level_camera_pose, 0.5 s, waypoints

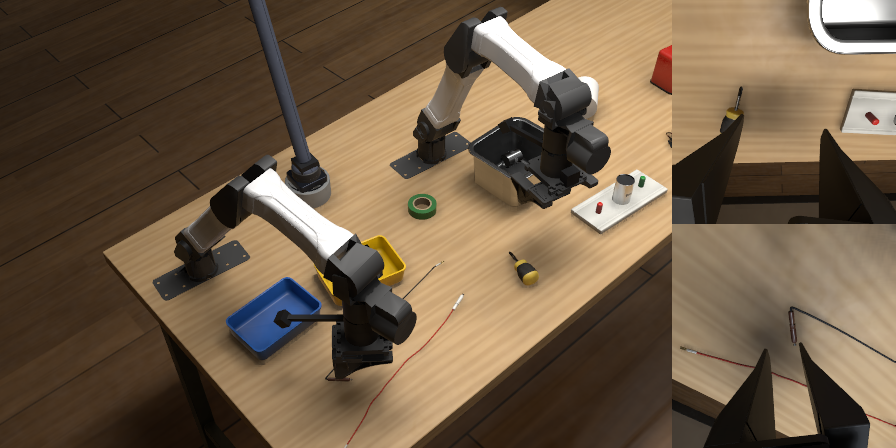R -79 1151 810, -1 100 -3, 0 3 100, 30. L 316 1074 1150, 2 100 -1, 89 -2 45, 75. Camera 1206, -5 70 71, 100 7 0
R480788453499600497500503600030 L579768537502600499589498545075

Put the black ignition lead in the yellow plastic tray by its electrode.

R482798454499600496507504600030
